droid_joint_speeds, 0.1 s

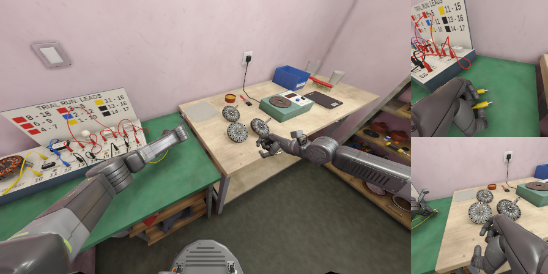R joints 60 74 -78 111 81 -23 51, 461 -231 989, 2 67 -74, 100 -3 0, 12, tips 17 28 106, 18 66 108, 6 43 74, -10 40 66, -22 39 60. L joints 57 15 -69 56 9 -77 133, 665 194 863, 49 -10 -86, -26 -97 -3, 11, tips 18 -28 107, 17 -66 108, 6 -43 74, -10 -40 66, -22 -39 60. Torso joints 366. Base. Head 0 45. Camera 76 -2 1460, 70 0 -71, 0 -100 0

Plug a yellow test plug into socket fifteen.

[0.00, 0.00, 0.00, 0.00, 0.01, 0.00, -0.01, 0.88, 0.000, 0.000, 0.000, 0.000, 0.000, 0.000, 0.000, 0.000, 0.000, 0.000, 0.000, 0.000, 0.000, 0.000, 0.000, -0.03, -0.03, -0.03, -0.10, -0.06, 0.11, -0.03, 0.89, 0.000, 0.000, 0.000, 0.000, 0.000, 0.000, 0.000, 0.000, 0.000, 0.000, 0.000, 0.000, 0.000, 0.000, 0.000, 0.000, 0.000, 0.000, 0.00, 0.00, 0.00]
